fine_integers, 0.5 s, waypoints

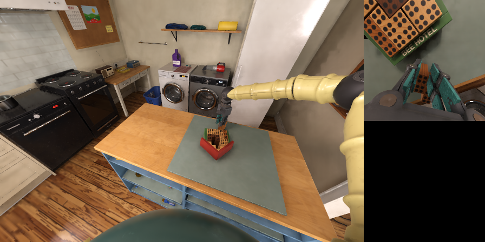R 860 -77 113, 0 0 -100, 74 67 0, 24. Base. Camera 134 22 698, 74 20 -65, 26 -97 0
86030,-7723,11278,-12693,-28712,-58,2413,0,0,0

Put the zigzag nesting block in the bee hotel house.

81055,-7637,19458,-7993,-30416,-27,0,4,1,2
